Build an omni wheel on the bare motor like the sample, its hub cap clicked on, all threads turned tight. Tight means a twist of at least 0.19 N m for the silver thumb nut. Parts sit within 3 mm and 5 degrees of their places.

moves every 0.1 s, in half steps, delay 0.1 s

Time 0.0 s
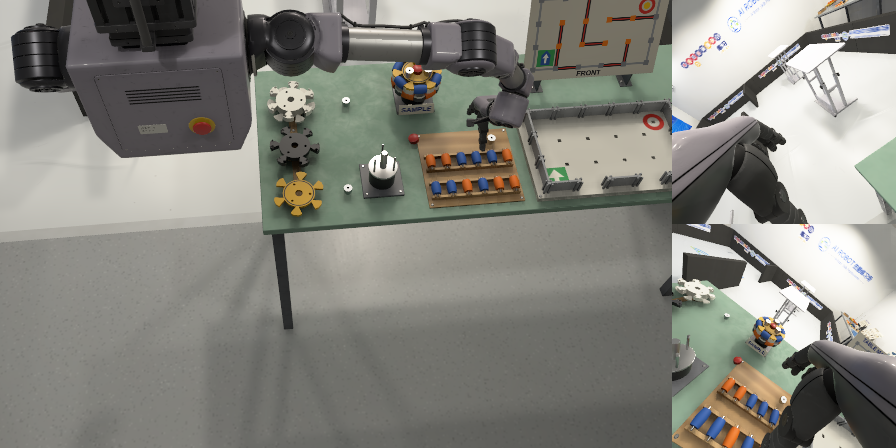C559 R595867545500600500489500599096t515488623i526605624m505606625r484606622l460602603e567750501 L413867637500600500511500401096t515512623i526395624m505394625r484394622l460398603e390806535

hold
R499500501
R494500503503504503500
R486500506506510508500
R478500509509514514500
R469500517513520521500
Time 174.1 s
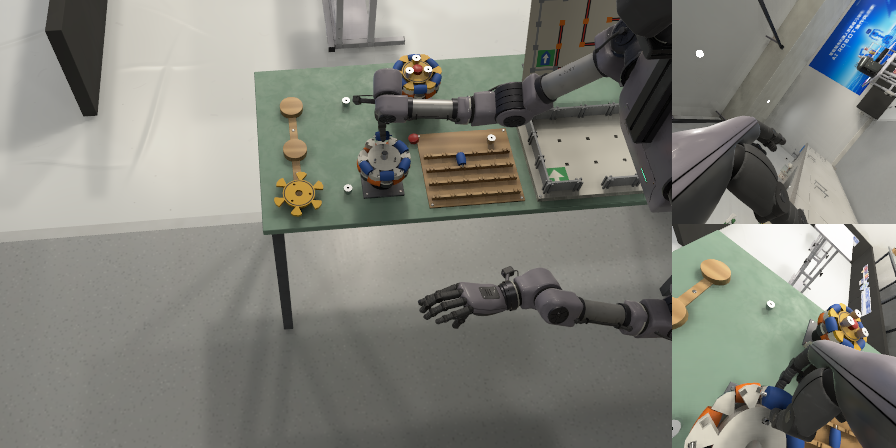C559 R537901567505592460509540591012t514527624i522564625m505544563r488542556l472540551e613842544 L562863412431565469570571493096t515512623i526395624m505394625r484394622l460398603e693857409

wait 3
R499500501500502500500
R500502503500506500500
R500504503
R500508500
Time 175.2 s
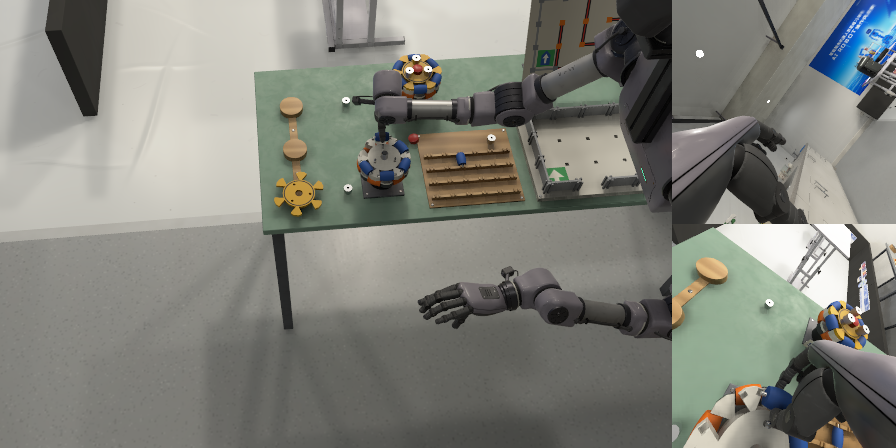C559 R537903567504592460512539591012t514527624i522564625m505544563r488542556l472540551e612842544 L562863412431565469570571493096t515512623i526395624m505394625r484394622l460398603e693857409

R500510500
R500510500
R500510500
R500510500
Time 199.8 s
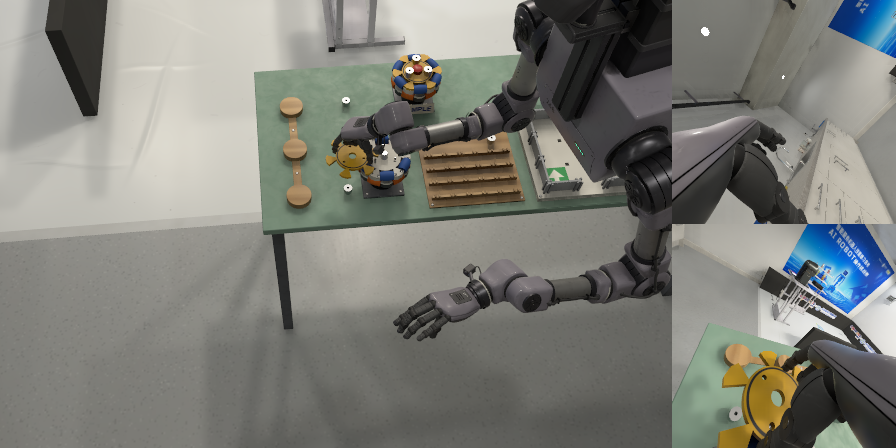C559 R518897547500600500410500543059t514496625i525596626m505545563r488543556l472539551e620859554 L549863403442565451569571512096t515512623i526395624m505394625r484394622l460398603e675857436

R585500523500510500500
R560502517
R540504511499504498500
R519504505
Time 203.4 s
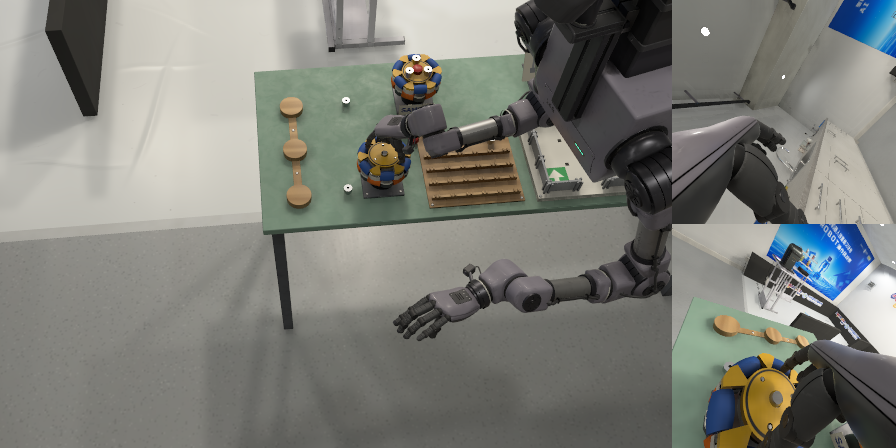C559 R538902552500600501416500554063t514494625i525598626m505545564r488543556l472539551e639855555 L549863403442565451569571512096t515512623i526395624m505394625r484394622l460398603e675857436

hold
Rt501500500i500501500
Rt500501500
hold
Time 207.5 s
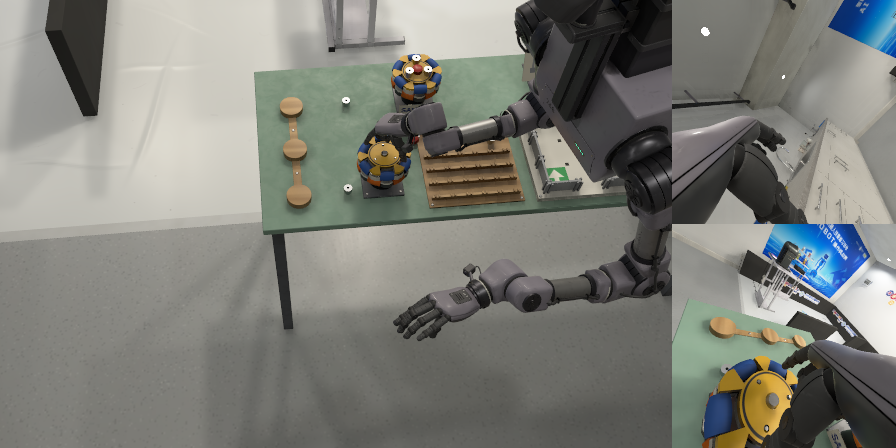C559 R538899552500600501419500559071t515488623i526605624m505543573r489540564l473538558e638856554 L549863403442565451569571512096t515512623i526395624m505394625r484394622l460398603e675857436

R500500500500534500500m500500501r500500501
R500500500500534500500
R502500499500534500500
R502500499500534500500
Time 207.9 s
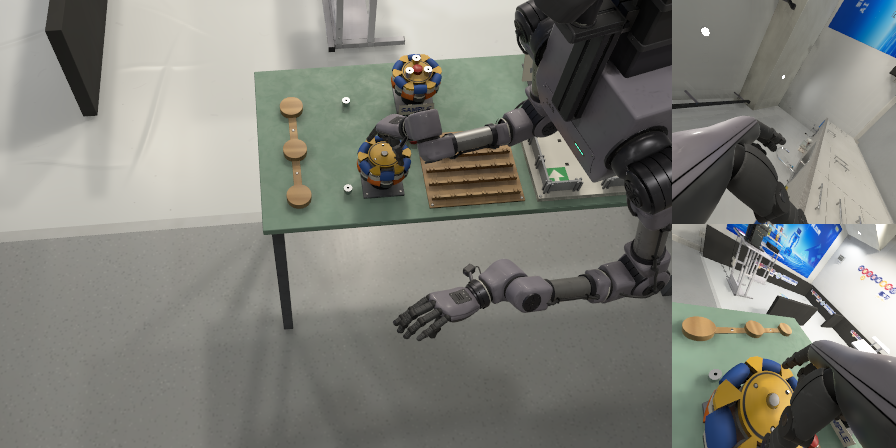C559 R538899552500600500436500577071t515488623i526605625m505543574r489540566l473537559e635857548 L549863403442565451569571512096t515512623i526395624m505394625r484394622l460398603e675857436

R502502499500528500500
R500506500
R500508500
R500508500
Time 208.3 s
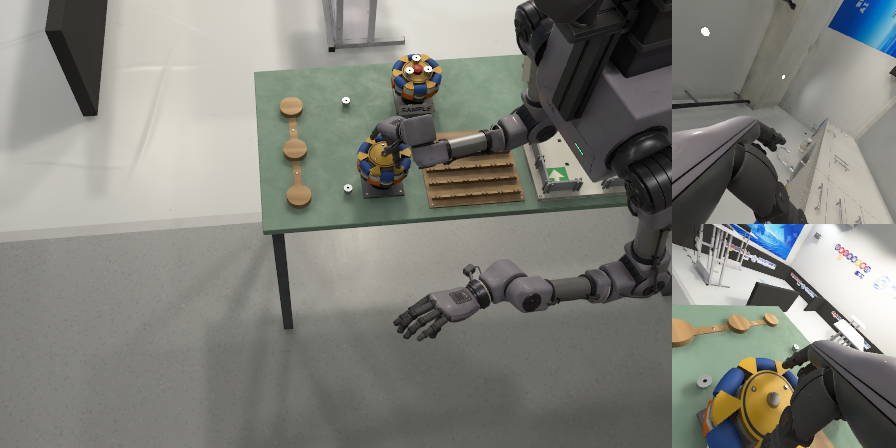C559 R539900551500600500451500587071t515488623i526605625m505543574r489540566l473537559e632858544 L549863403442565451569571512096t515512623i526395624m505394625r484394622l460398603e675857436

R500506500
R500504500
hold
hold
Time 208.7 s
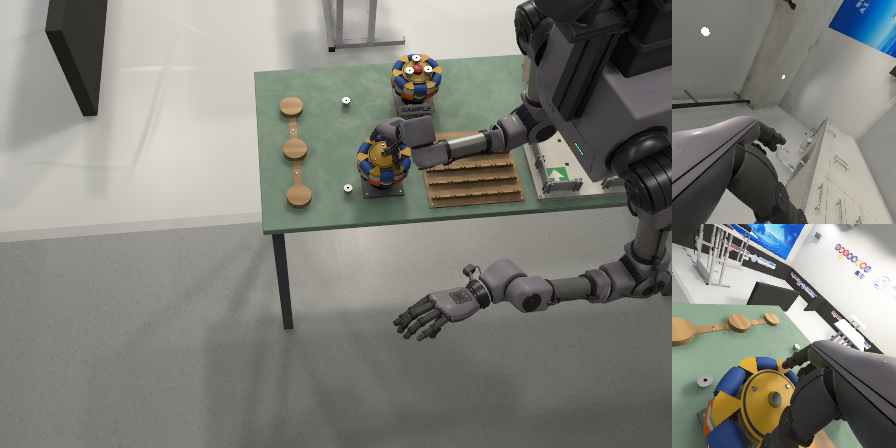C559 R538901551500600500451500587072t515488623i526605625m505543574r489540566l473537559e631858545 L548863403442565451569571512096t515512623i526395624m505394625r484394622l460398603e675857436

hold
R500502500500502500500
R500502500500504500500
R502502499500506500500
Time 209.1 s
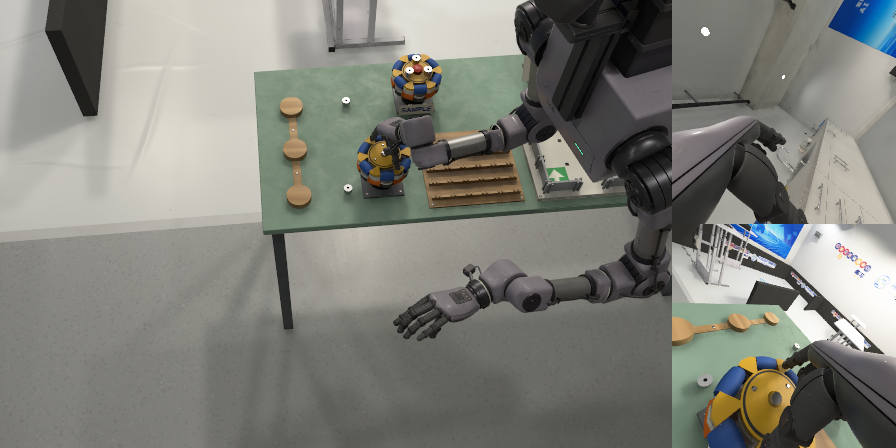C559 R539901551500600499451501587072t515488623i526605625m505543574r489540566l473537559e631858545 L549863403442565451569571512096t515512623i526395624m505394625r484394622l460398603e675857436

R500502500500508500500
R500502500
R498502501500498500500
R500504500500494500500
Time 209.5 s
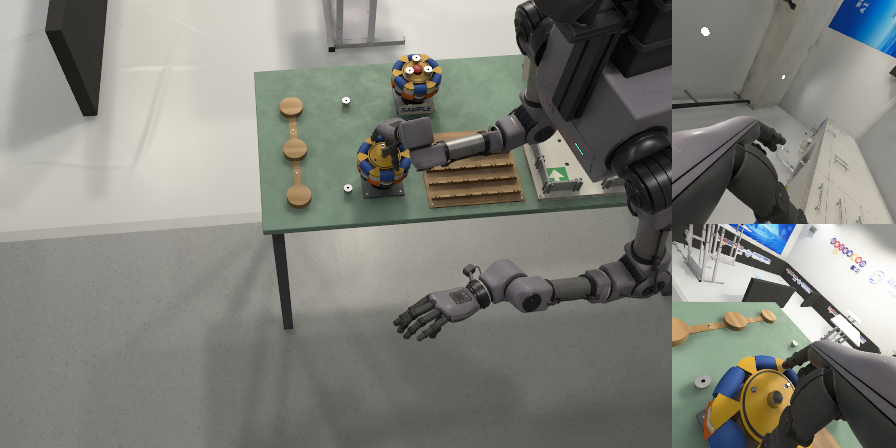C559 R539902551500600499455501589072t515488623i526605625m505543574r489540566l473537559e630858544 L548863403442565451569571512096t515512623i526395624m505394625r484394622l460398603e675857436

R500504500501494502500
R500504500500494500500
R500504500500492500500
R500504500500492500500
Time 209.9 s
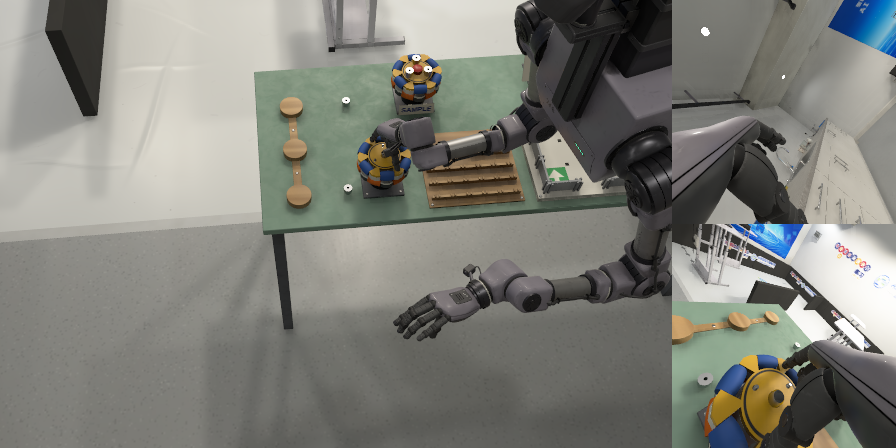C559 R539902551500600499451501587072t515488623i526605624m505543574r489540566l473537559e631858545 L549863403442565451569571512096t515512623i526395624m505394625r484394622l460398603e675857436

R500506500500492500500
hold
R502502499500500500500
R502502499499506498500i500499500
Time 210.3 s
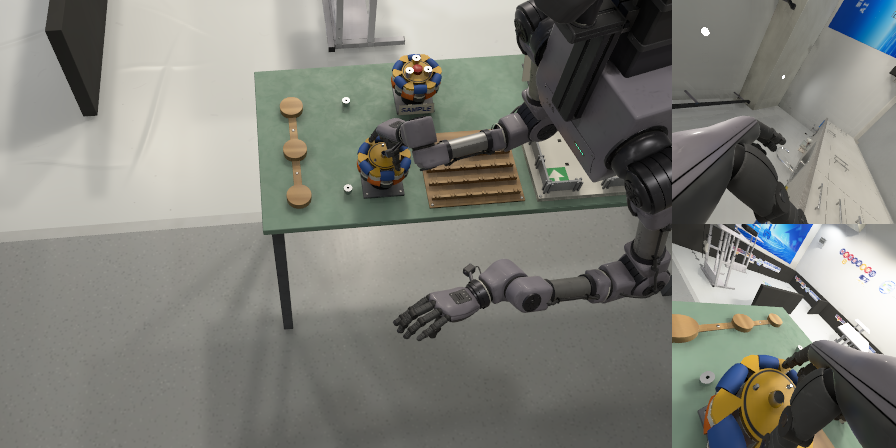C559 R538903552500600500447500585072t516487623i526606624m505543574r489540566l473537559e632858545 L548863403442565451569571512096t515512623i526395624m505394625r484394622l460398603e675857436

R502504499499508498500
R500504500500506500500i500498501
hold
hold
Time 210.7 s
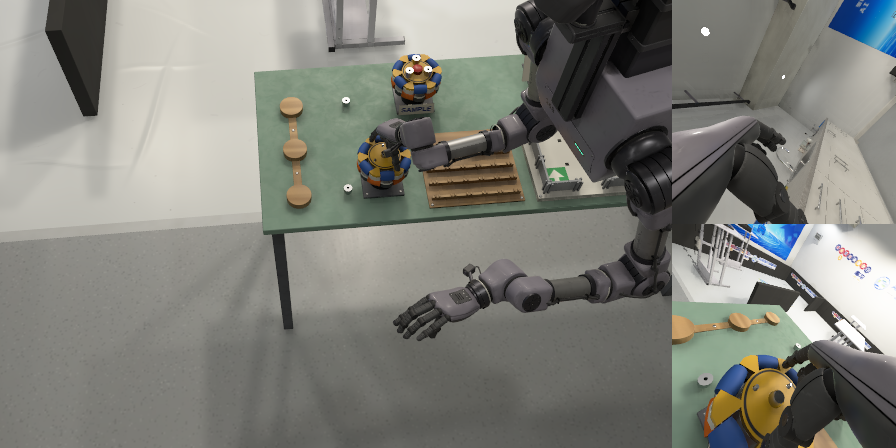C559 R538903551500600500451500587072t515487623i526606624m505543574r489540566l473537559e632858545 L548863403442565451569571512096t515512623i526395624m505394625r484394622l460398603e675857436

hold
hold
Rt500501500
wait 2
R499480503t500503501i499494501
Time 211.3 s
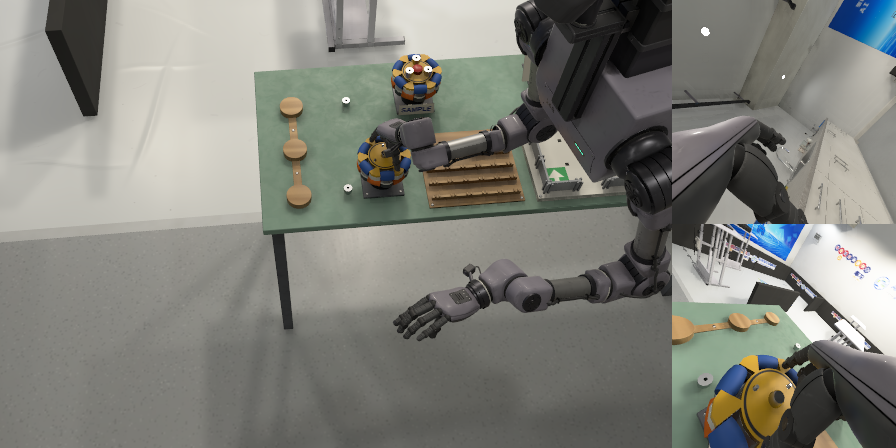C559 R538903551499600500451500587072t515487623i526605624m505543574r489540566l473537559e632858545 L548863403442565451569571512096t515512623i526395624m505394625r484394622l460398603e675857436

R497462511t500507502i499491501
R488464533499498498500t500509502i499489501
R478480560499494498500t500511501i499490500
R468500585500490500500t500511500i499490500
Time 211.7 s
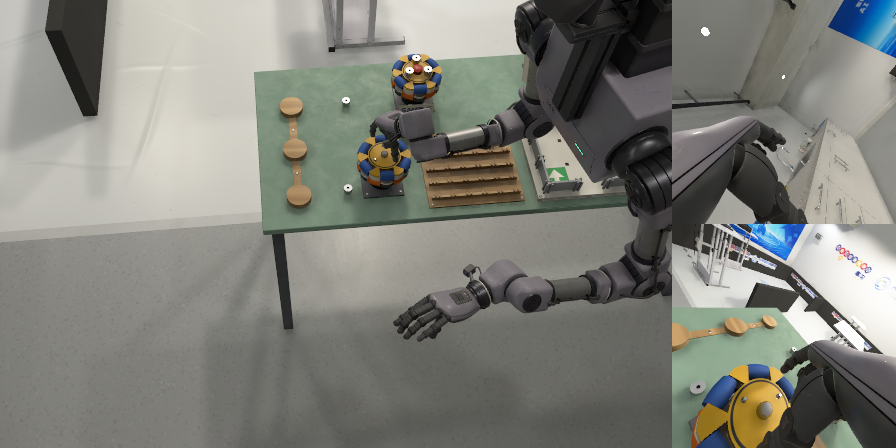C559 R537897556500600499450501586059t515495625i525594626m505543574r489540566l473537559e630858548 L549863403442565451569571512096t515512623i526395624m505394625r484394622l460398603e675857436

R462516603500486500500t500510500i499489500
R458528612500484500500t500510500i499489500
R458530615500482500500t500510500i499489500
R460532611500482500500t500510500i499489500
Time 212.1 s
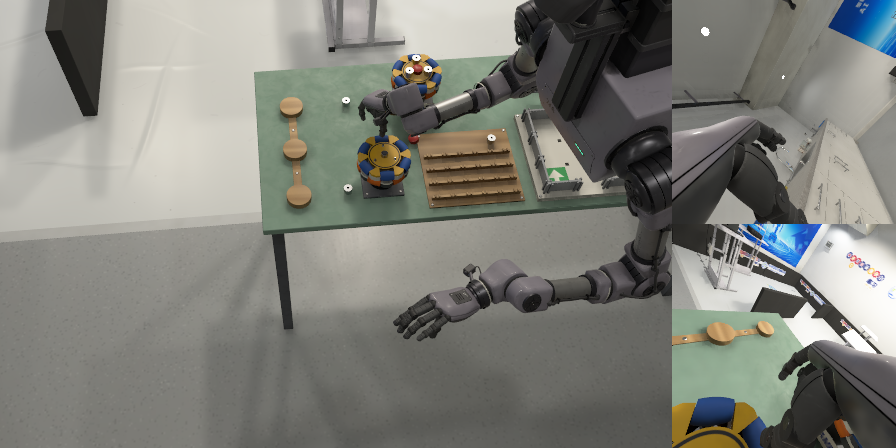C559 R529901577501600499441501581040t515507625i524581626m505543574r489540566l473537559e623853577 L549863403442565451569571512096t515512623i526395624m505394625r484394622l460398603e675857436

R459532614500480500500t500509500i500495500
R458532612501480502500t500509500i500496500
R458532615501482502500t500501500i499494499
R459536609501482502500t501511498i499483496m500500497r500500498l500501498
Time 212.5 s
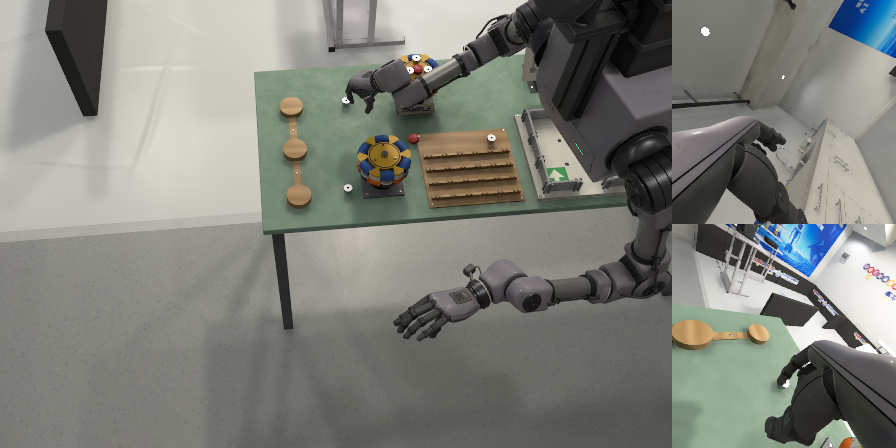C559 R520908601501600500430501572025t515518625i523573626m505543574r489540566l473537559e616840600 L549863403442565451569571512096t515512623i526395624m505394625r484394622l460398603e675857436

R462542603500484500500t500500499i500499500m500501500r500500501l500500501
R471552579501488502500t500501500i500503501m500500501r500500501l500500501
R481558554501492502500t500498501i501509502m500500502r500500501
R493556523501494502500t500500501
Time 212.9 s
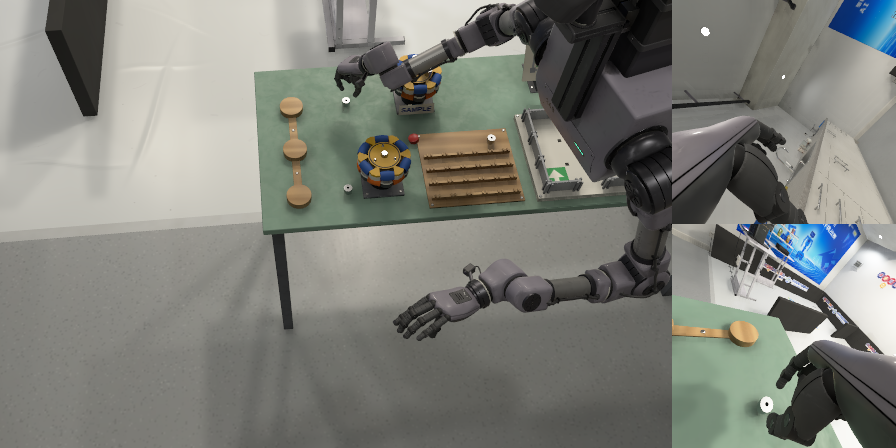C559 R513917620501600500424501564021t515521624i522569625m505544574r489540566l473538559e608835605 L548863403442565451569571512096t515512623i526395624m505394625r484394622l460398603e675857436

R497544507t500501500
R501526497i500501500
hold
hold
